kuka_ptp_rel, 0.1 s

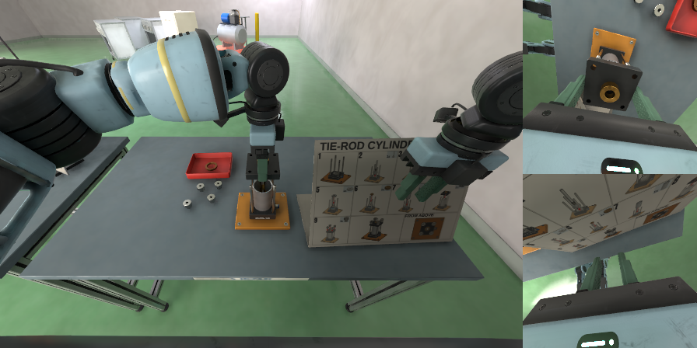R joints 124 65 -80 120 101 -102 -119, 417 -310 220, 1 1 -100, -9 -100 -1, 30. L joints 129 10 -92 80 102 -92 -20, 519 -1 213, 0 -1 -100, 100 0 0, 82. Torso joints 414. Base. Head 0 45. Camera 191 0 503, 71 0 -71, 0 -100 0

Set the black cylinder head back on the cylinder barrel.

L: PTP_REL {A1 -0.16, A2 0.04, A3 -0.07, A4 0.09, A5 -0.14, A6 0.14, A7 0.03}
L: GRIP(72.8)
